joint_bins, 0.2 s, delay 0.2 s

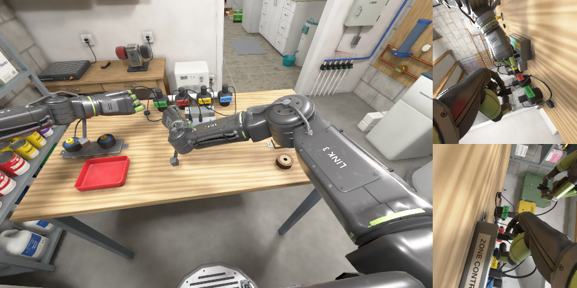R joints 87 0 -116 73 6 -58 45, 664 58 58, 80 -41 -43, 51 85 15, 16, tips 17 25 106, 17 68 108, 6 44 74, -10 40 67, -22 40 59. L joints 101 49 -121 77 13 26 7, 668 212 138, 89 -20 -41, 21 98 -3, 2, tips 18 -34 105, 20 -58 107, 6 -45 62, -10 -43 55, -22 -42 51. Torso joints 398. Base. Camera 103 -8 506, 67 -9 -74, -13 -99 0

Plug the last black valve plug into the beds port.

141 130 129 153 143 120 127 40 128 128 128 128 128 128 128 128 128 128 128 127 128 128 128 132 128 126 129 127 128 131 0 128 128 128 128 128 128 128 128 128 128 128 128 128 128 128 124 128 128 128
